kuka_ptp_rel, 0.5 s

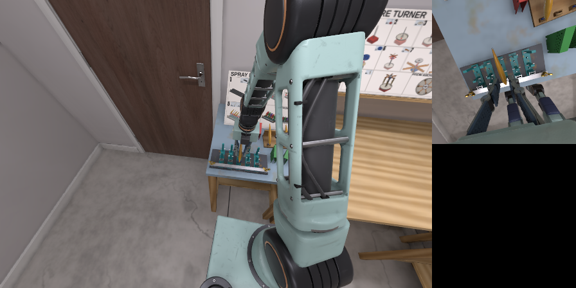R joints -25 31 -10 122 11 27 4, 419 113 105, 0 0 -100, 3 -100 0, 24. Torso joints 434. Base. Camera -8 149 740, 57 11 -81, 19 -98 0

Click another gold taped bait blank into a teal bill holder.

PTP_REL {A1 6.06, A2 -1.71, A3 -2.22, A4 -4.79, A5 -0.42, A6 6.69, A7 -8.01}
